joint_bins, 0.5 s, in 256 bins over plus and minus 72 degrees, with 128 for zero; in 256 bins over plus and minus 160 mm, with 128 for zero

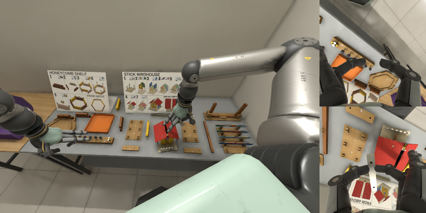R joints 112 58 -117 128 -76 3 67, 413 -277 159, 1 0 -100, -2 100 0, 10, tips 0 -16 129, 23 83 143, 0 11 130, -23 86 142. L joints 113 51 -121 111 -73 9 68, 492 291 164, 0 0 -100, -18 98 0, 28, tips 0 24 129, 23 -103 129, 0 -22 130, -23 -101 131. Torso joints 736. Base. Camera 127 -32 681, 62 -26 -74, -39 -92 0

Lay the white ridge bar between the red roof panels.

126 103 127 130 138 126 178 0 128 128 128 128 128 128 128 128 128 128 128 128 128 128 128 128 128 128 128 56 128 128 128 128 128 128 128 128 128 128 128 128 127 128 128 128
